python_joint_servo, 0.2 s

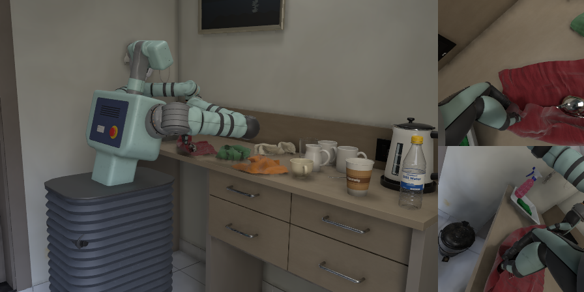R joints 87 39 -59 125 89 -83 60, 396 62 898, 1 3 -100, 37 93 3, 0, tips 12 32 104, 18 40 105, 4 39 106. L joints 100 65 -72 92 137 -113 97, 532 198 924, -61 -12 -78, -77 -14 62, 0, tips 13 -33 104, 17 -39 104, 2 -41 106. Torso joints 147. Base. Camera -797 -1386 1259, 68 70 -20, 72 -70 2
right.servo_j([1.523, 0.673, -1.034, 2.180, 1.547, -1.455, 1.041])
right.gripper.move(0.000)
right.move_thumb(0.012, 0.032, 0.104)
right.move_index(0.018, 0.040, 0.105)
right.move_middle(0.004, 0.039, 0.106)
left.servo_j([1.741, 1.129, -1.261, 1.598, 2.388, -1.974, 1.692])
left.gripper.move(0.000)
left.move_thumb(0.013, -0.033, 0.104)
left.move_index(0.017, -0.039, 0.104)
left.move_middle(0.002, -0.041, 0.106)
torso.move(0.147)
base.move(0.000, 0.000, 0.000)

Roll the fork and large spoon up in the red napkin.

right.servo_j([1.524, 0.679, -1.035, 2.192, 1.548, -1.458, 1.050])
right.move_thumb(0.016, 0.058, 0.092)
right.move_index(0.015, 0.021, 0.095)
right.move_middle(0.004, 0.029, 0.100)
left.servo_j([1.708, 1.173, -1.210, 1.685, 2.326, -1.944, 1.594])
left.move_thumb(0.016, -0.058, 0.091)
left.move_index(0.016, -0.024, 0.096)
left.move_middle(0.004, -0.031, 0.100)
